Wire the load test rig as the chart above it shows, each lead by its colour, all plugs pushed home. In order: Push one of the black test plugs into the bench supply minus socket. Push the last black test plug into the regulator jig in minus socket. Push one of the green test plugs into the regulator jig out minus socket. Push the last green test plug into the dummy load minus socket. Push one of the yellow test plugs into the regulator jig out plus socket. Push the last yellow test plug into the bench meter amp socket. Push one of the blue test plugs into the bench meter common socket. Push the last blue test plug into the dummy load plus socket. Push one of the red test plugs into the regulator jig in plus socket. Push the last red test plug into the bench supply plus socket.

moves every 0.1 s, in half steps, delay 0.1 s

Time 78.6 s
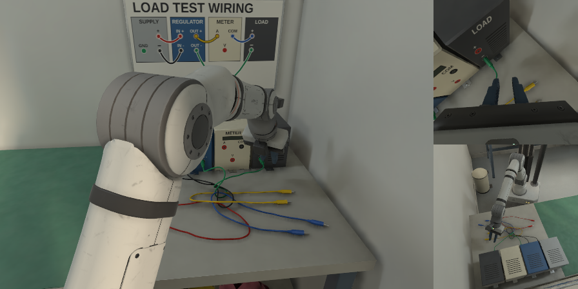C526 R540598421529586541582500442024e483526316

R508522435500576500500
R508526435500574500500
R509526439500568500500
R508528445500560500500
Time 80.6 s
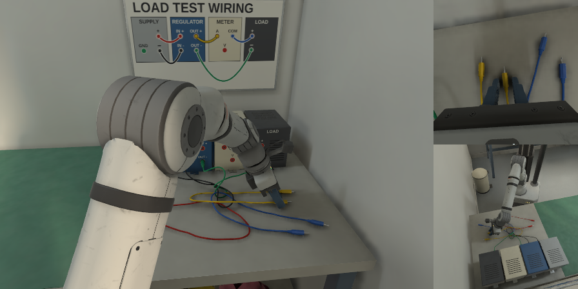C526 R545618398550586501502500400024e482529320

hold
hold
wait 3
R497486503500496500500
R491462507500490500500
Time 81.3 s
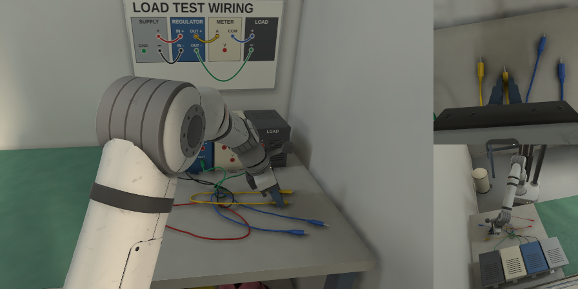C526 R545618398550586501502500400010e482529320

R468434516500470500500
R445424526500448500500
R424430535500432500500
R416444540500424500500
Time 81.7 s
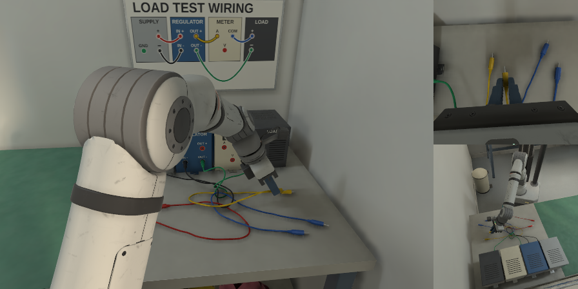C526 R539608401549586511522500402010e478524314

R411458543499420502500
R411468543499420502500
R410474544502420501500
R410480544502420501500
